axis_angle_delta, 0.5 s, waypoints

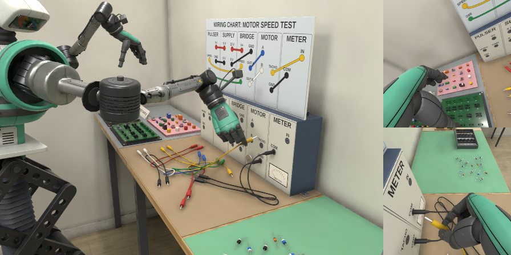R 499 -590 154, 54 -16 -83, -60 -76 -24, 0, tips 15 36 125, 16 58 126, 7 45 63, -10 43 56, -22 42 51. L 488 -39 353, 0 0 -100, -100 0 0, 96, tips 15 12 123, 21 -106 124, 4 -106 125, -13 -107 122, -28 -104 102. Base. Camera -292 -1152 510, 67 67 -31, 70 -71 -1

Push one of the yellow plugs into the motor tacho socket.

right position: 0.4 1.3 -2.7; rotation: 0.55 0.43 0.71 20.8; gripper: 0.0; thumb: 0.2 1.0 -0.3; index: 0.2 -1.1 -0.4; middle: 0.0 0.0 0.1; ring: 0.0 0.0 -0.1; little: 0.1 -0.1 0.0
left position: 0.0 0.0 0.0
base: 0.0 0.0 0.0
